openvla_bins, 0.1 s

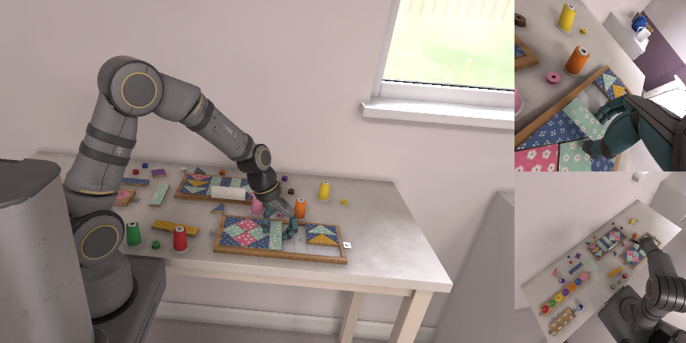R 46 153 897, -26 85 45, 96 26 7, 37, tips 12 15 104, 20 65 105, 6 64 106. Base. Camera 567, 7 -89 -46

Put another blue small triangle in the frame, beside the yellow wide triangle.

128 127 127 128 128 128 117 128 128 128 128 128 128 128 128 128 128 128 128
